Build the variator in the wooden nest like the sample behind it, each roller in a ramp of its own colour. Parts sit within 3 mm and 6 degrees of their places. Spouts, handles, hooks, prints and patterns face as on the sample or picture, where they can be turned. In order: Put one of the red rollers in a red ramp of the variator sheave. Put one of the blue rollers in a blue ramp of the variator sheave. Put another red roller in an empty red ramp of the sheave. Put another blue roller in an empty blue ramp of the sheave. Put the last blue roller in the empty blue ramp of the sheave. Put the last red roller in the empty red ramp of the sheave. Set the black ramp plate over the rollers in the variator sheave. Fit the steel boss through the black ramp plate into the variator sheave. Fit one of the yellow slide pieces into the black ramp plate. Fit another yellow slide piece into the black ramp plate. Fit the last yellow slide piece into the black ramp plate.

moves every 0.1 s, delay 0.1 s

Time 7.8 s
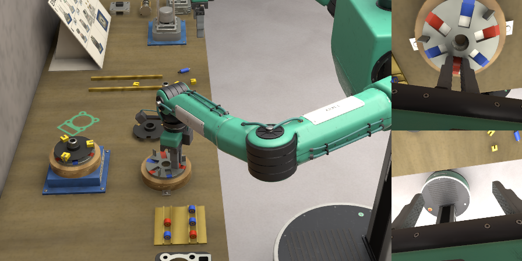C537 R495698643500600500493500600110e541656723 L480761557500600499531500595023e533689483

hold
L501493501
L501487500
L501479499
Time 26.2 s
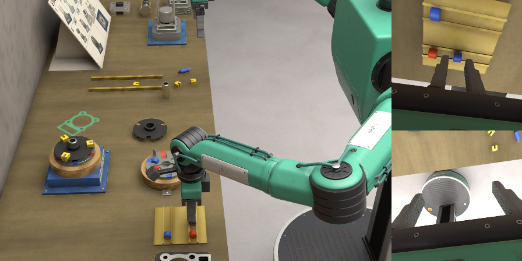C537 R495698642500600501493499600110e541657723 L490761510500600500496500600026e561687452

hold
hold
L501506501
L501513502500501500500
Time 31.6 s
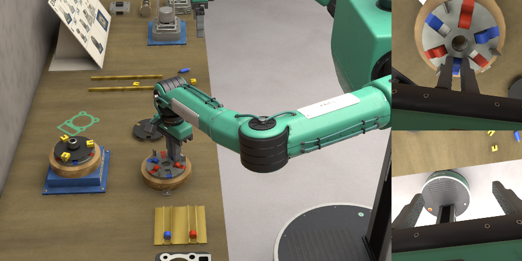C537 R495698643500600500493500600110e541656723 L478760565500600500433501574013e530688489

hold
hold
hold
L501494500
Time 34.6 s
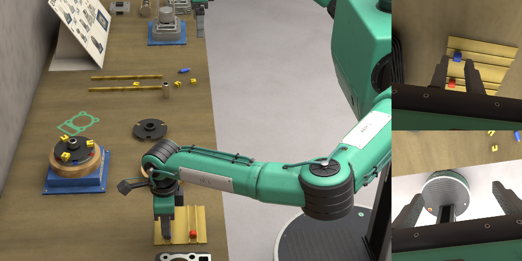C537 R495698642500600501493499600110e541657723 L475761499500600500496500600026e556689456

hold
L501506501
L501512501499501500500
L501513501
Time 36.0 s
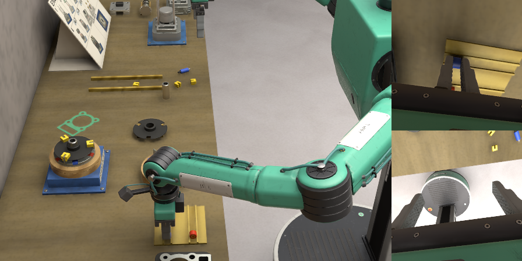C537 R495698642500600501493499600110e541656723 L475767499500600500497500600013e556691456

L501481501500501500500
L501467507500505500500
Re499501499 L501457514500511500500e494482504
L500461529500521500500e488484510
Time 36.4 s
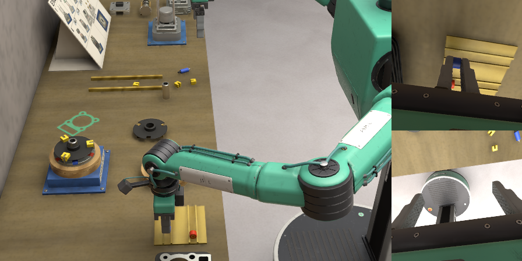C537 R495698642500600501493499600110e541656723 L475757501500600500502500600013e556686456

L500473543500531500500e481488517
L500487550499537500500
L500495554499539500500
L500498555500540500500
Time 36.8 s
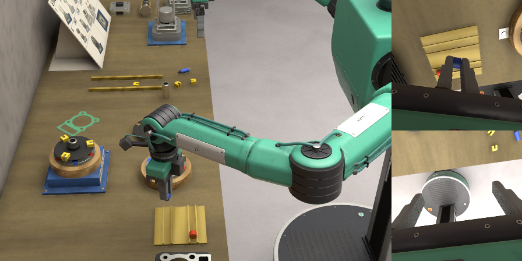C537 R495698642500600501493499600110e541656723 L475748519500600500548500588013e547682464

L500499554500540500500
L500501554500540500500e475502531
Re498502499 L499503551500538500500e476501532
L499508540501530500500e481505527
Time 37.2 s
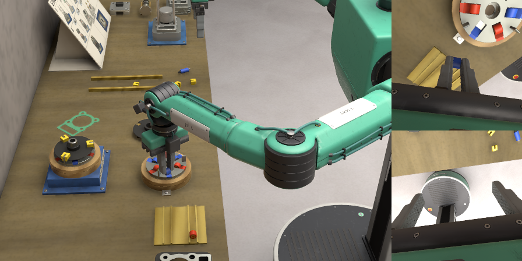C537 R495698642500600500493499600110e541656723 L474748542501600499589500546013e537683477

L500513527501521500500e487510519
L501515513500511501500e493508511
L502516503
L501509500
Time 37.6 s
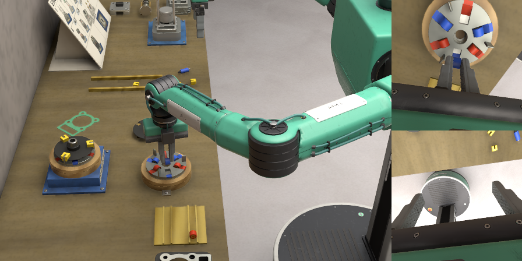C537 R495698643500600500493499600110e541657723 L474754553500600499598500520013e534686482

hold
hold
hold
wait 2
L501499498
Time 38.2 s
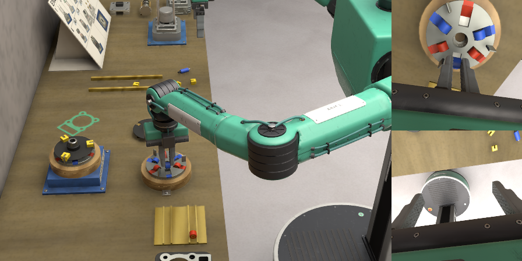C537 R495698642500600500493500600110e541657723 L474756553500600500598500521013e534687482

hold
hold
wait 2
L501501500500502499500
L501503500
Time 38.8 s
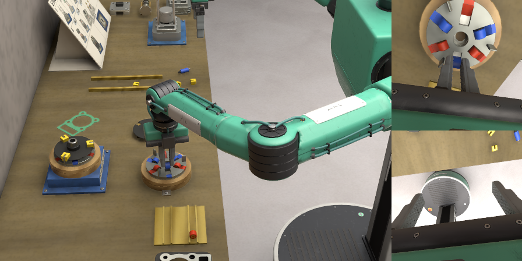C537 R495698642500600500493500600110e541657723 L474756552500600500598500520013e534687482

L501505500
L501505500
L501505500
L501505499
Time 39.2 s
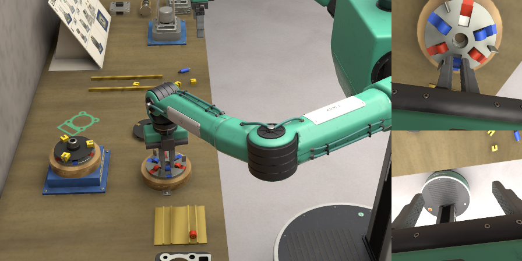C537 R495698642500600500493500600110e541657723 L474758552501600500598499519013e533688482

L501505499
L501505500
L501503500
hold
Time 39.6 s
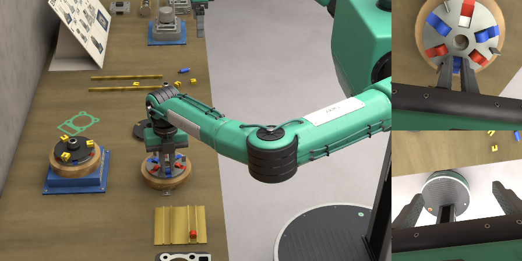C537 R495698642500600500493499600110e541657723 L474761552501600500598499519013e533689483

hold
L501499500500500500510
L501499500500500500504
hold
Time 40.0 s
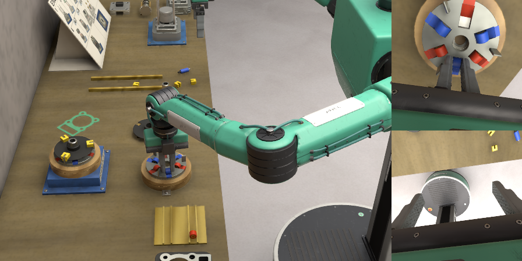C537 R495698642500600500493500600110e541657723 L474761552501600500598499519023e533689483

L501498499
L501492499
L501485500
L502478499
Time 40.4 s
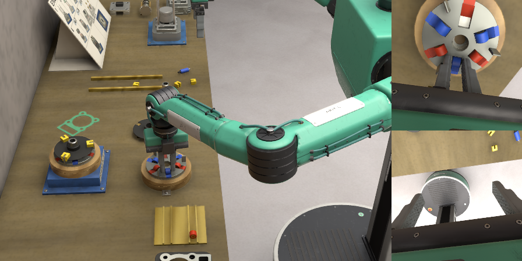C537 R495698642500600500493499600110e541657723 L474759552501600500598499519017e534688482

L503476496500498500500
Re498501498 L505479486500489500500e507488489
L509485474500480500509e513491480
L513492462500472500500e519495473
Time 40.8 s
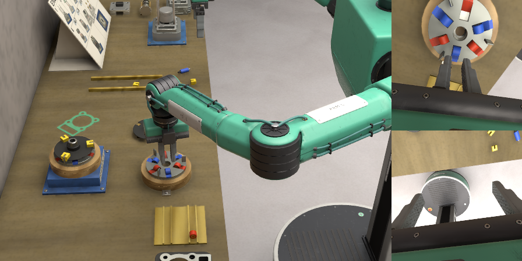C537 R495698643500600500493500600110e541656723 L475750548501600500596499530019e537683477

L515496455500467500500e524497469
L516499452500464500500e526500468
L516498452500463500500e528502469
Re499497499 L516499452500463500500e530500471
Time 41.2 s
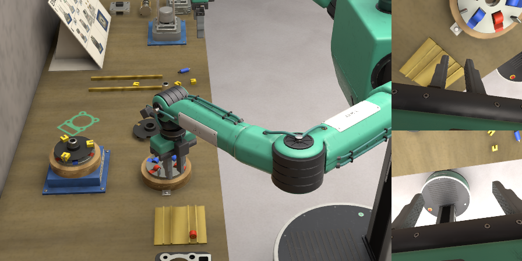C537 R495698642500600500493500600110e541656723 L481748529501600500570500572026e549682462

L517502451500463500500e530503473
L516503453500464500500e529503476
Re498503499 L515508454500465500500e528503478
L512519464500472499500
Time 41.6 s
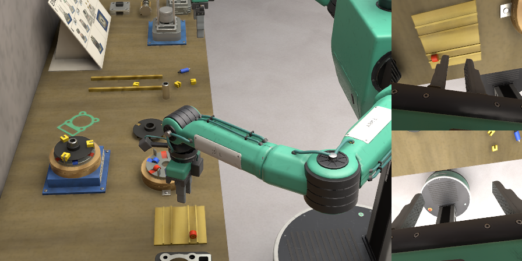C537 R495698642500600500493500600110e541656723 L488750508500600500522500598026e563683451

L508526476500481499500
L505524488500490500500
L502517496
L501509500
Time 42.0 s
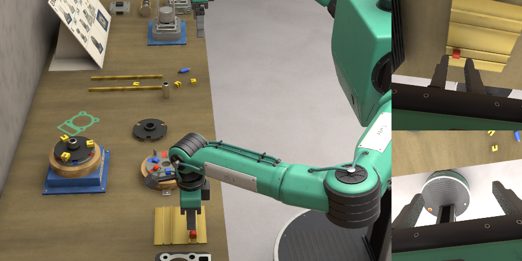C537 R495698642500600501493499600110e541657723 L491760499501600500497500600026e567687448

L501502501
hold
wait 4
L501499501
hold
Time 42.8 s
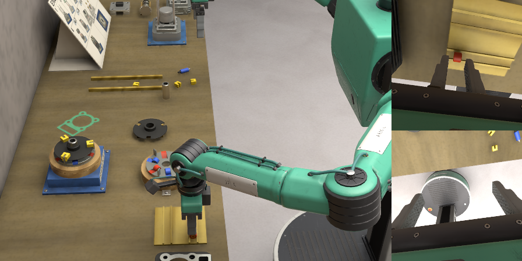C537 R495698642500600501493499600110e541657723 L491761499501600500497500600026e567688448

L501499501
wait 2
R498504498500500500460 L503506501500499500500
R494511494499500500460 L505512502
R488522488499500500460 L504514501
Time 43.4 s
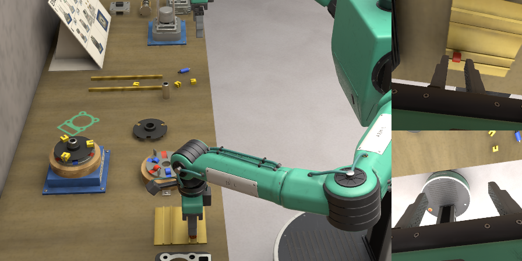C537 R494700641500600500493500600076e539658722 L492764499501600500496500600026e567689448

R482532483500500500476 L502510500499500500492
R476540478 L500506500
R473544476e476515473 L500501501500500500488
R472546475e476517471 L501499501
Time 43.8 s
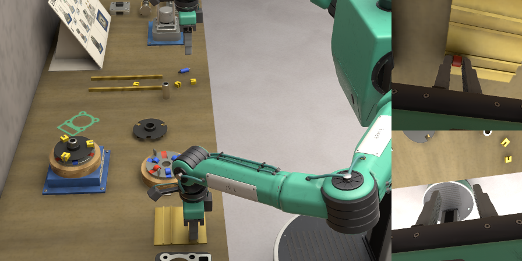C537 R484717632500600500493500600052e530664713 L492767499501600500496500600013e566690448

R473546475e477519470
R473547475
R472546475 L501498500500500500497
R472546475 L501492500500500500497
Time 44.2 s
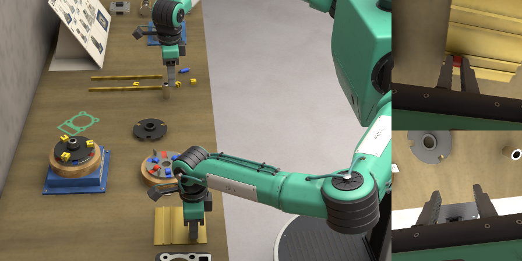C537 R471737621500600500493500600052e521673700 L492767499501600500496500600013e566690448

R472546476 L501483501500501500505e498492501
R475542478 L500469506500503500500e496487502
R478536481 L497458513500507500500e492485505
R485525487 L493461526500515500500e482487512
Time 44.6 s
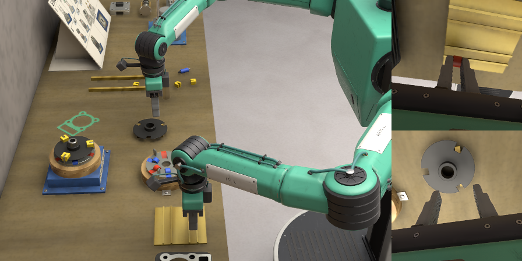C537 R460756611501600500493500600052e515683685 L491756502501600500502500600013e566685449

R491514493 L489470540500524500500
R496506498 L486483553500531500500
L483493560500534500500
L481499562500536500500e457500540
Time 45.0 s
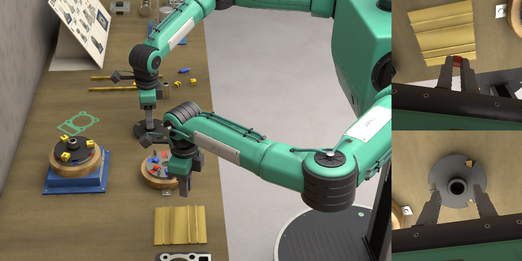C537 R457760609500600500493500600052e514686682 L485747522501600500543500590013e552683459

L482500562500537501500e459499544
Re498500497 L483499562500537501500e462501546
L483499561500536500500e465503548
L483499558501534500500e468503549
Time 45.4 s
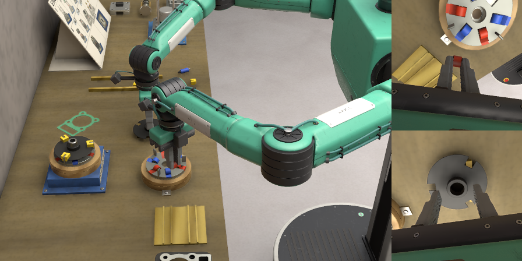C537 R457760609500600500493500600052e514685682 L477747549501600499584499554013e536682479

L485504552501532501500e474507545
L489508539501524501500e481508536
L494514525500515501500
L497515511500507501500
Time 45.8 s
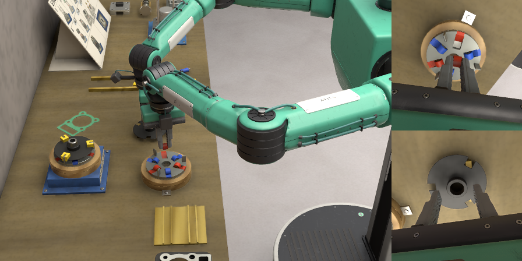C537 R457760609500600500493500600052e514685682 L471751567501600499598499520013e528685493

L500515502
L501509499
hold
hold
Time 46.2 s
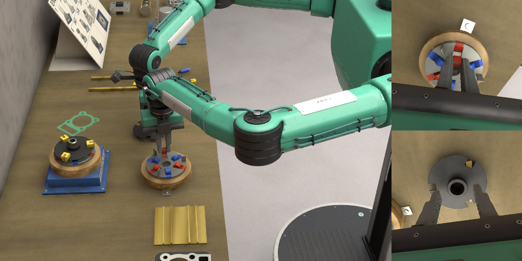C537 R457760609500600500493500600052e514685682 L471756567501600500598499519013e528687494

hold
hold
hold
R502498500 L501499499
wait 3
L502500500
L502502500500501500500
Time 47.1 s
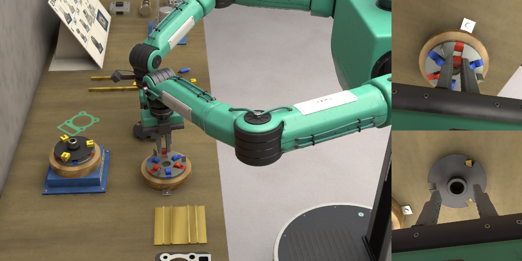C537 R458760609500600500493500600052e514684682 L471756567501600500598499519013e528687494

L502503500
L501504500
L501505500
L501505500
